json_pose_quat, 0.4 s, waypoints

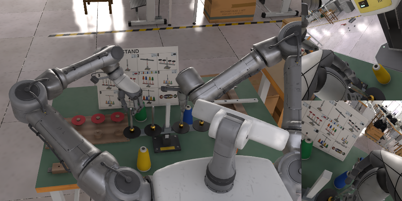R 554 -26 223, 0 -1 -100, 97 -24 0, 18, tips 16 33 134, 26 68 136, 7 67 135, -11 44 71. L 556 188 224, 0 2 -100, 53 85 1, 17, tips 16 -34 134, 26 -67 135, 7 -68 135, -11 -43 71. Base. Camera -358 210 1028, 76 -9 -64, -12 -99 -1
{"right": {"position": [0.554, -0.026, 0.223], "rotation": [0.004, 0.787, 0.616, -0.004], "gripper": 0.018, "thumb": [0.016, 0.033, 0.134], "index": [0.026, 0.068, 0.136], "middle": [0.007, 0.067, 0.135], "ring": [-0.011, 0.044, 0.071]}, "left": {"position": [0.556, 0.188, 0.224], "rotation": [0.005, -0.274, -0.962, -0.009], "gripper": 0.017, "thumb": [0.016, -0.034, 0.134], "index": [0.026, -0.067, 0.135], "middle": [0.007, -0.068, 0.135], "ring": [-0.011, -0.043, 0.071]}, "base": [0.000, 0.000, 0.000]}

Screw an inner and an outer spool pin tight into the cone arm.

{"right": {"position": [0.554, -0.030, 0.223], "rotation": [0.000, 0.459, 0.888, -0.005], "gripper": 0.017, "index": [0.026, 0.067, 0.136], "middle": [0.007, 0.068, 0.135]}, "left": {"position": [0.555, 0.187, 0.225], "rotation": [0.001, 0.151, -0.989, -0.006], "gripper": 0.018, "thumb": [0.016, -0.034, 0.135], "index": [0.025, -0.068, 0.135], "middle": [0.007, -0.067, 0.135], "ring": [-0.011, -0.043, 0.072]}}
